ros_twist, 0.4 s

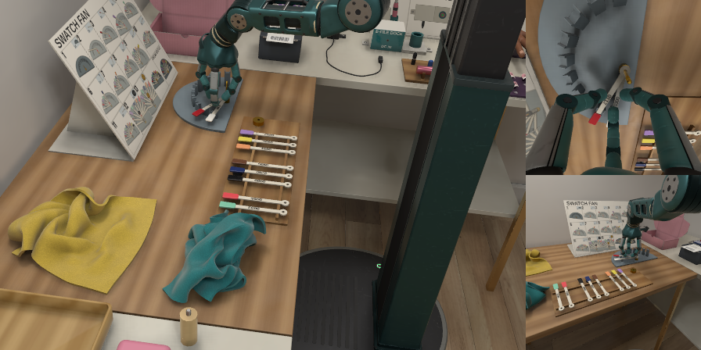R 425 -108 46, 0 0 -100, -88 47 0, 24, tips 0 -20 153, 17 10 152, -18 11 153. Base. Camera 196 1151 766, 6 -80 -60, -99 -13 7

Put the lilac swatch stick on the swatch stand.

twist: {linear: {x: -0.099, y: 0.068, z: 0.049}, angular: {x: 0.00, y: 0.00, z: -0.69}}
gripper: {position: 0.022}
thumb: {thumb_x: 0.000, thumb_y: 0.000, thumb_z: 0.000}
index: {index_x: -0.002, index_y: 0.000, index_z: 0.002}
middle: {middle_x: 0.000, middle_y: 0.000, middle_z: 0.000}
cmd_vel: {linear: {x: 0.000, y: 0.000}, angular: {z: 0.000}}
